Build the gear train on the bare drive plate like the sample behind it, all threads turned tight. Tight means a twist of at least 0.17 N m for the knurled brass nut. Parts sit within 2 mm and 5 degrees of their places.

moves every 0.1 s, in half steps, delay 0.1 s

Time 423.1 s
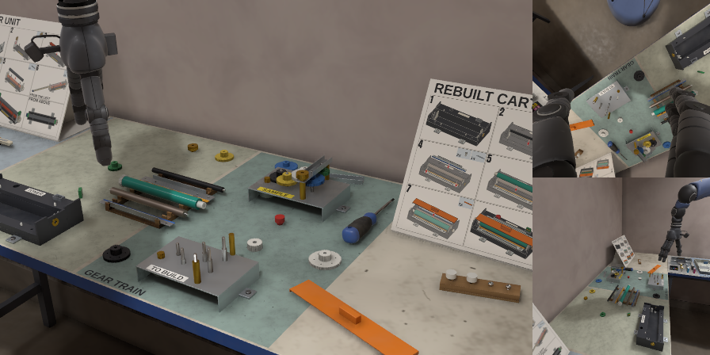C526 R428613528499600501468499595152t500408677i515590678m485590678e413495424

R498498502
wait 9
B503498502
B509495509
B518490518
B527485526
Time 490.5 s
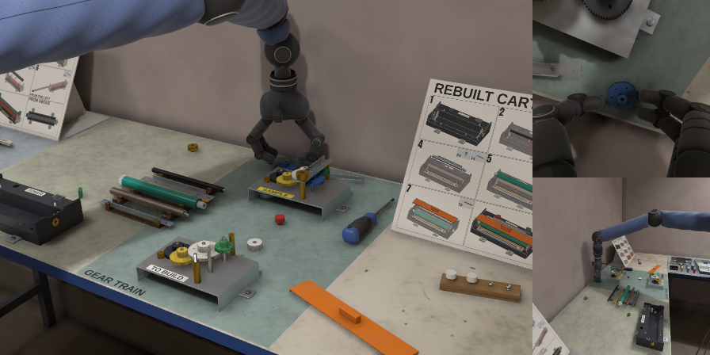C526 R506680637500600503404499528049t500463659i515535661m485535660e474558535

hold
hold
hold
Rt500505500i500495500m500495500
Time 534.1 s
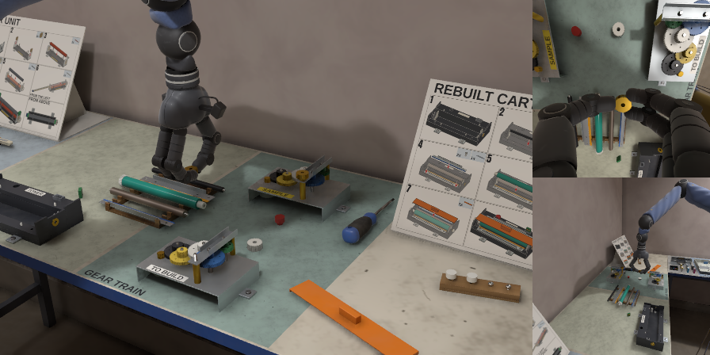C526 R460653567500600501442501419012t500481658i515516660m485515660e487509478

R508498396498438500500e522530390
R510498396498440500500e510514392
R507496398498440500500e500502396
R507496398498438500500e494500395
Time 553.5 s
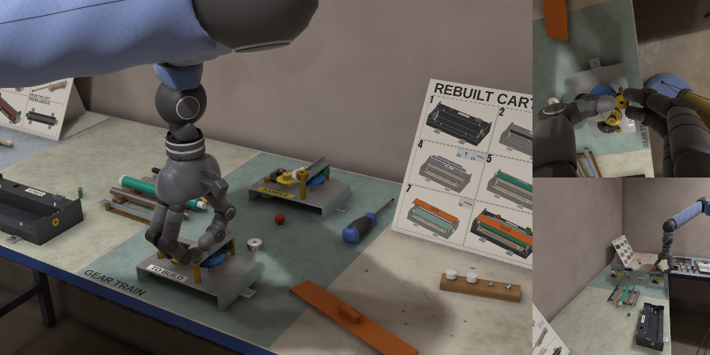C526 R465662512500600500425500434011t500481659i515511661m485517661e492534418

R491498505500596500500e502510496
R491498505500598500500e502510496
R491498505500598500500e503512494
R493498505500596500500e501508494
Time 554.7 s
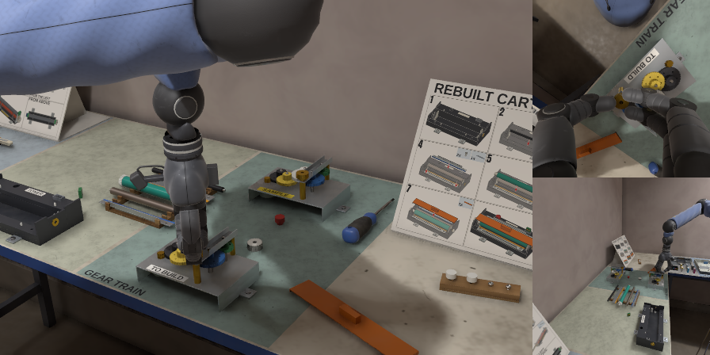C526 R464662512500600499489501599011t500480659i515511661m485516661e493538417

R498496502502596500500e497506490
R496496502502594500500
R496496502500592500500
R496496502500564500500e499504492
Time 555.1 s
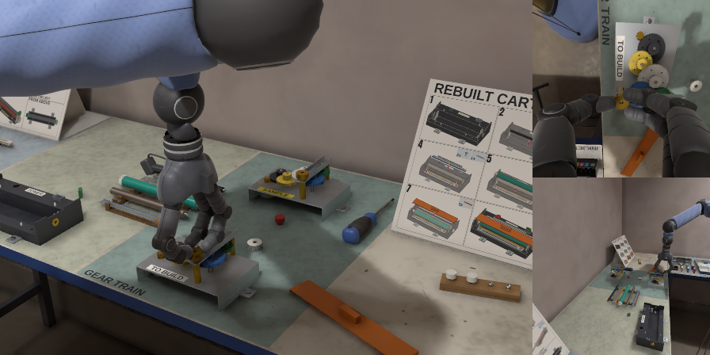C526 R464662512500600500564500577011t500481658i515511661m485517661e493539417

R496496500500526500500
R496496500i500493496m500491496
hold
Rt500508495i500494496m500492496
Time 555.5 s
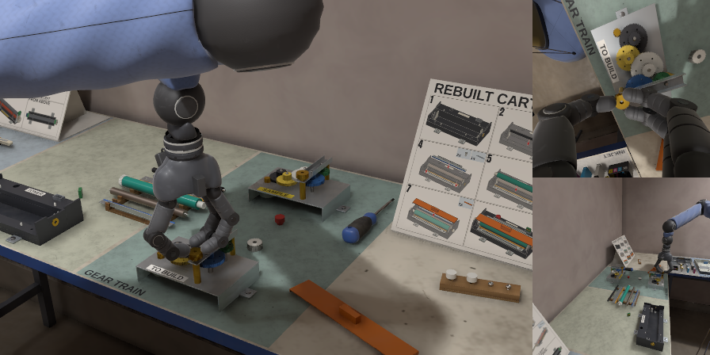C526 R464662512500600500584500555011t500481659i515511661m485517661e493539417

Rt500503498i500497498m500496498
R496496500500498498500t500499500i500501500m500501500
Rt500498500i500502500m500502500
R498494500500494500500t500496500i500504500m500503500
R498494500500466500500t500495500i500505500m500504500
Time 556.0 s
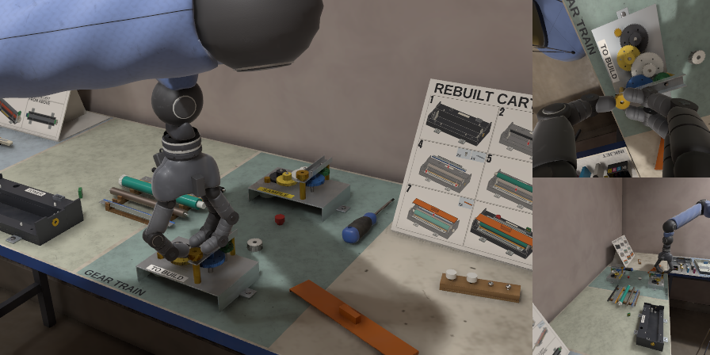C526 R464662512501600500583500556012t500480658i515512661m485518661e493539417

R498496500500430500500i500510499
R498498502500410500500t500499500i500508499m500502499e498498496
R498498502500406500500i500505499
R496498502500408500500i500501500
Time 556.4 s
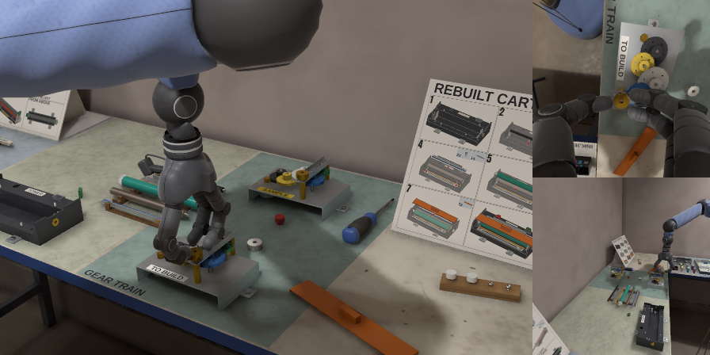C526 R465662512500600500543500590023t500476658i515522660m485522660e493538416

R496498500498406500500e500500496
R498496500498406500500
R498496502500406500500e496492496
R496498500500408500500
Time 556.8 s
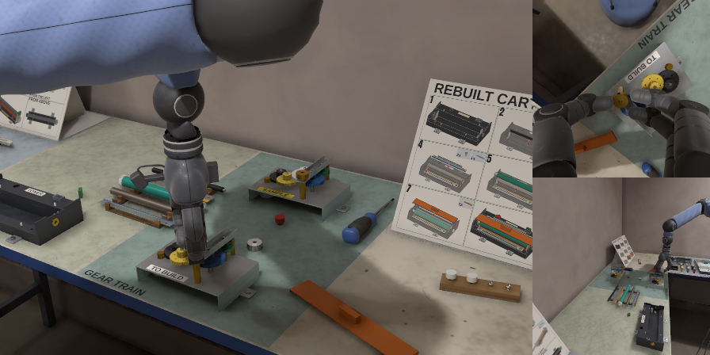C526 R464662512500600500473500596023t500476658i515522660m485522660e493538417

R496498500500408500500
R498496500500408500500e498498496
R498498500500406498500
R498496502500406498500e498498498
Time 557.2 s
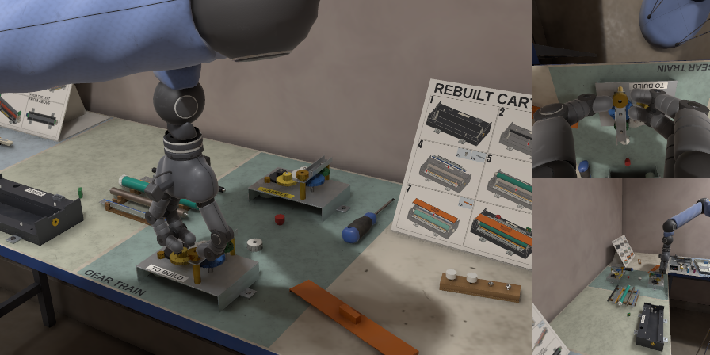C526 R464662512500600500417500556023t500476658i515522660m485522660e493536417

R496498500498406500500
R498496500498408500500e500500496
R498498500500408500500e498498496
R498498502500406500500
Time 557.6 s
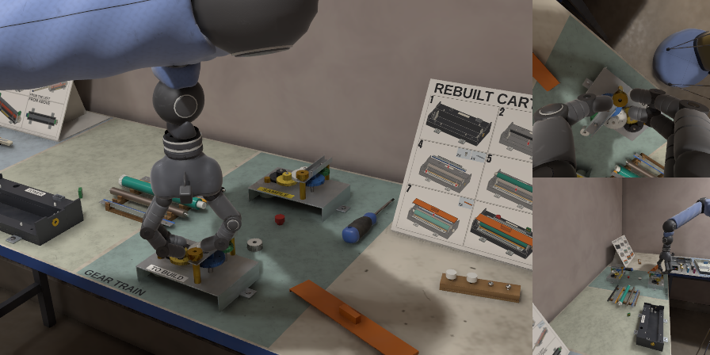C526 R464662512500600500401500488023t500476658i515522660m485522660e493535418

R496498502500406500500e498500496
R496496502500408500500
R496496500500406500500e497496494
R498498500500408500500
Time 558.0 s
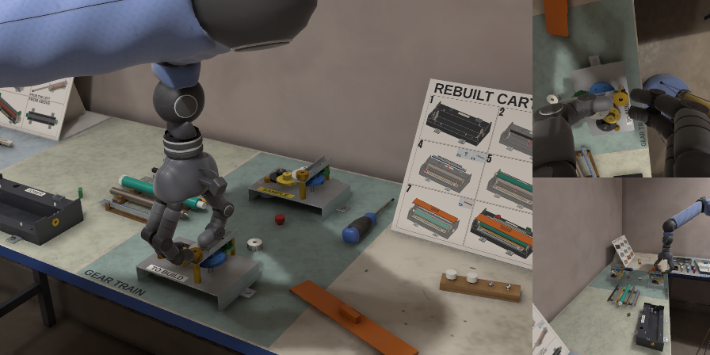C526 R464662512500600500433500426023t500476658i515522660m485522660e493534418

R498498500500408498500e498498496
R498496500500406498500
R498496500500406500500e496496496
R496498500500406500500
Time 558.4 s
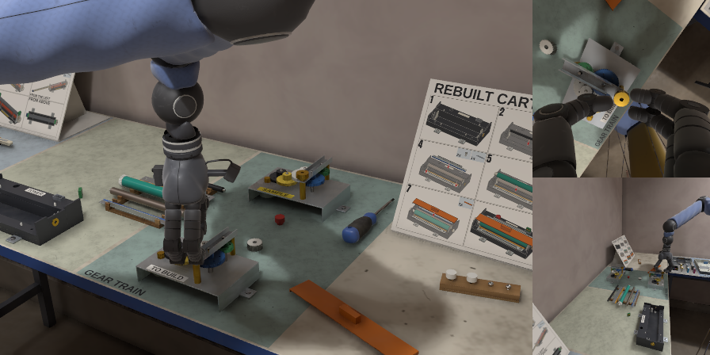C526 R464662512501600500497500400023t500476658i515522660m485522660e492533418

R496496502500406500500
R498498500500406500500e498500498
R498498500500408500500
R498498502500408500500e498496498
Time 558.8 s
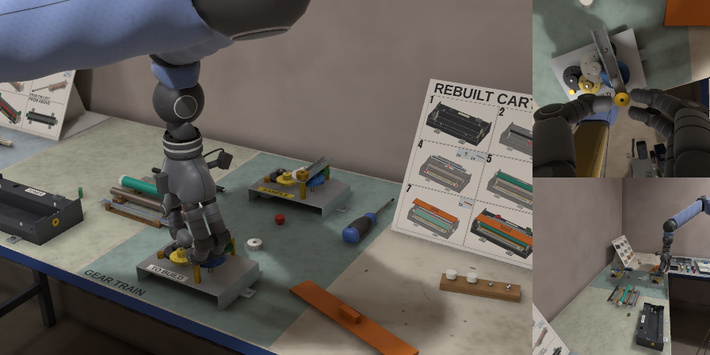C526 R464662512500600500563500423023t500476658i515522660m485522660e492532419

R496498500498408500500
R498496500500406500500
R498496502500406500500e499498494
R498496500500408500500
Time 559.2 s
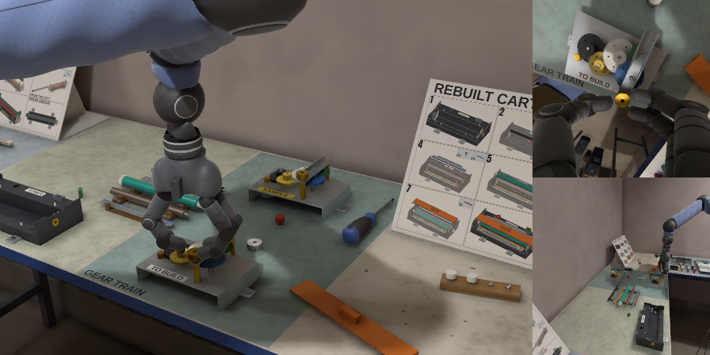C526 R464662512500600500599500483023t500476658i515522660m485522660e492531419

R496496502500440498500
R496498500500476498500
R498498500500496500500
hold
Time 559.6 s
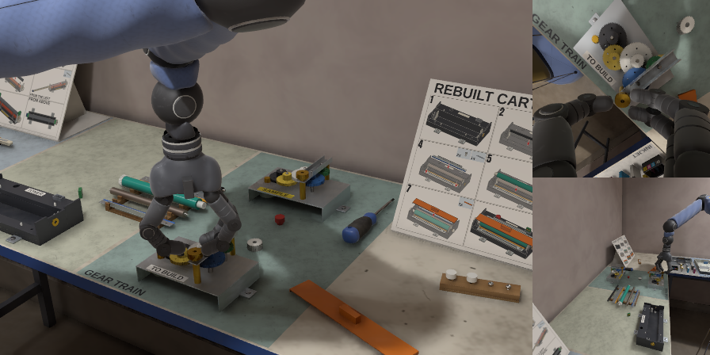C526 R464662512501600500598499519023t500476658i515522660m485522660e492530419

Rt500503500i500498500m500498500
Rt500505500i500495500m500495500
Rt500505500i500495500
R496498502500502500500t500504500i500495500m500495500
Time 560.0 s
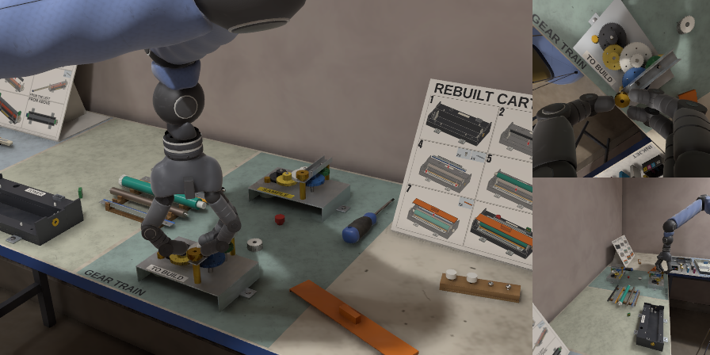C526 R464662512500600500598500519017t500480658i515519660m485519660e492530419

R498498502500504500500t500503500i500495500m500495500
Rt500498500i500495500m500499500
R498500500500502500500t500500499i500499499m500499499
Rt500504497i500498498m500497498
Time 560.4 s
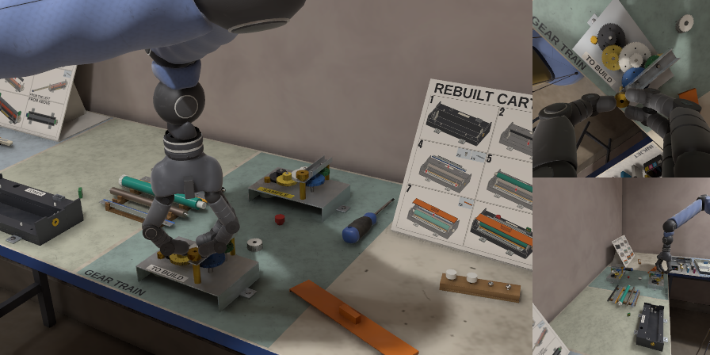C526 R465662512500600500599500517012t500481659i515515661m485517661e492530419

R496500500500502500500t500507496i500495497m500495497
Rt500508496i500494497m500493497
R496498502500506498500
R496498502500536498500t500508496i500493497e500502500
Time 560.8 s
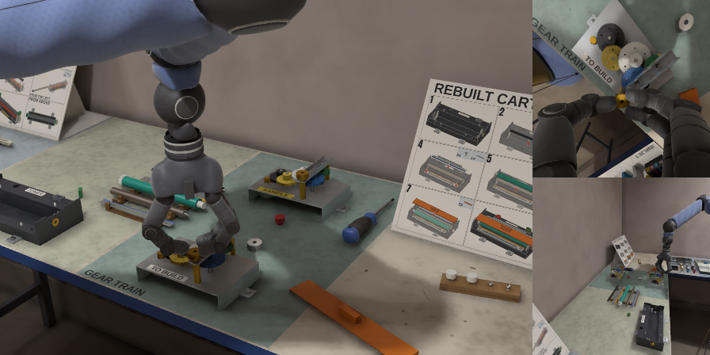C526 R465662512500600500599500515012t500481658i515515660m485517660e492531419

R496500502500572500500
R496500500500590500500m500492496e501510494
R496500500500594500500
R496500500500596500500e501510492
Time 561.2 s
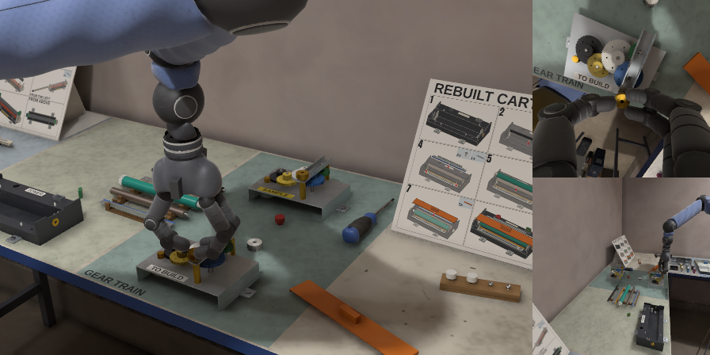C526 R465662512501600500596499471012t500481658i515515660m485517660e492531419

R496500500500596500500
R496500500500596500500e501510492
R494498499502596500500
R494498499500596500500e501510490
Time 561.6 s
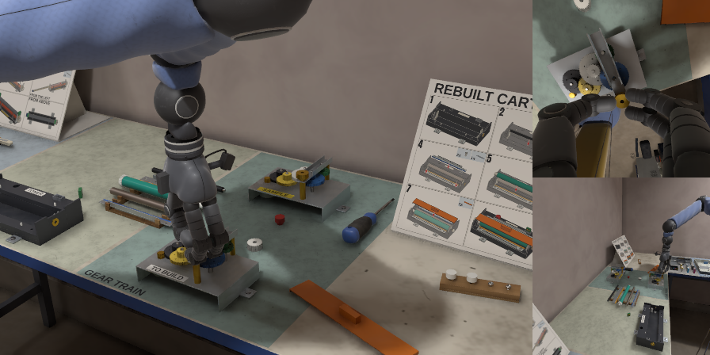C526 R465662512500600500545500411012t500481658i515515660m485517660e492532419

R494500499500596500500
R492500499500596500500e501510494
R492498499500596500500e499504494
R492498501500596500500e501508494
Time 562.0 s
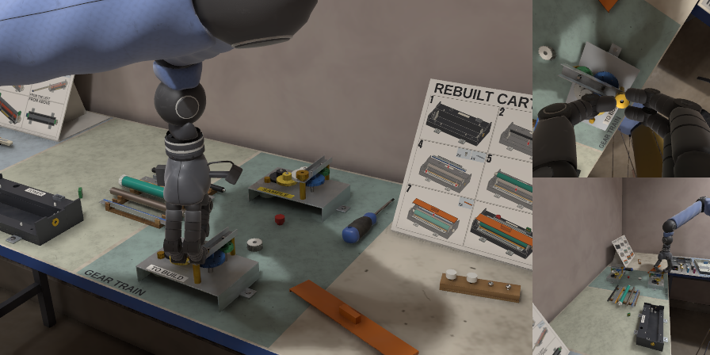C526 R465662512500600500482500402012t500481658i515515660m485516660e492533418

R492498501500596500500e501512494
R492498501500596500500e501510494
R492498501500594500500e501510494
R492498503500594500500e503512494
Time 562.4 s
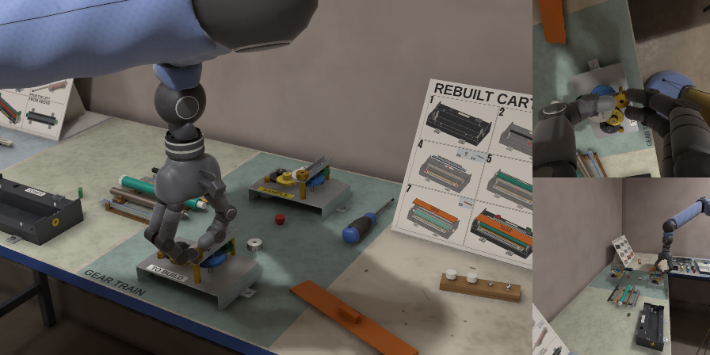C526 R465662512500600500416500445012t500481659i515514660m485516660e492534418

R492498503500596500500e503512494
R494498503502596500500e499510494
R494498503502596500500
R494498503500596500500e501510494
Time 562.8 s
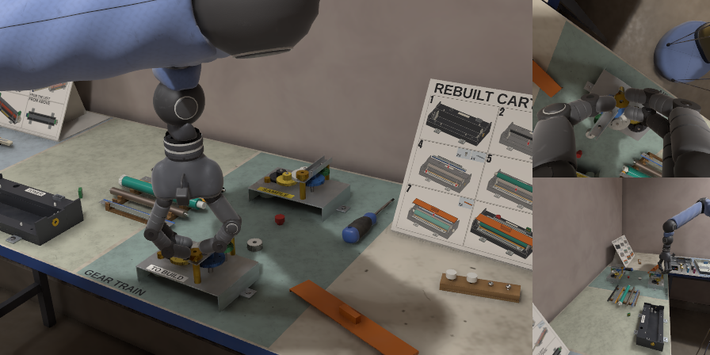C526 R465662512501600500401501515012t500481659i515514660m485516660e493536417

R493498505500596502500
R493498505500594502500e501508494
R496498504502596500500
R496498504502596500500e499510492
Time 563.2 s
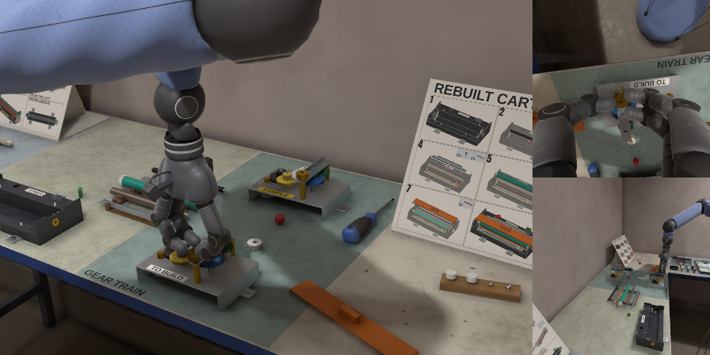C526 R465662512500600499436501576012t500480659i515514660m485515660e493537417

R496498504502596500500
R496498504500596500500e501508494
R496498504500598500500
R496498504502596500500e497506492
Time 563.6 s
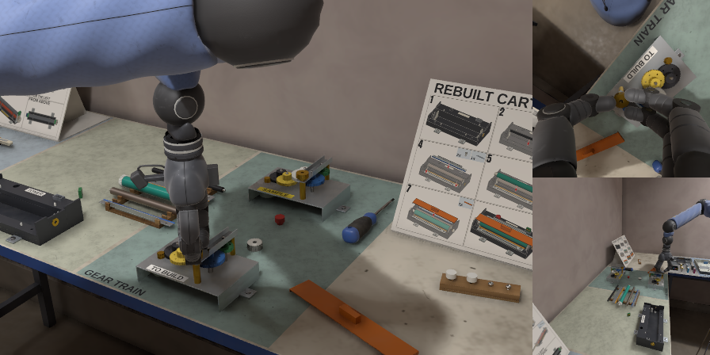C526 R465662512500600499503501600012t500480659i515514660m485515660e493538417

R496498504502596500500
R496498504502596500500
R496498504502596500500e499508492
R496498502500572500500
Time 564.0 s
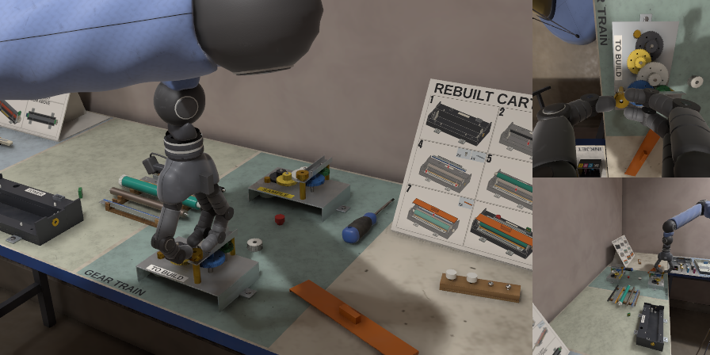C526 R465662512500600500561500579012t500480659i515514660m485515660e493539416

R496498502500532500500
hold
hold
R498498500500500500500
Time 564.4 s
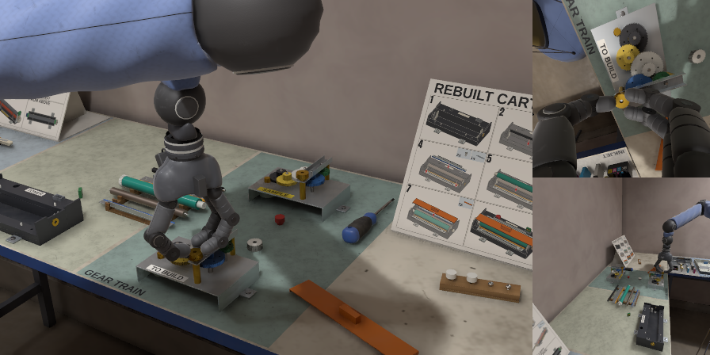C526 R465662512500600500583500555012t500481659i515514660m485516660e493539416

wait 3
R496498502t500508496i500496497m500495497
R496498502500498498500t500503499i500498499m500498499
R496496504500496498500t500499500i500501500m500501500
R496496504500490500500t500497500i500502500m500502500
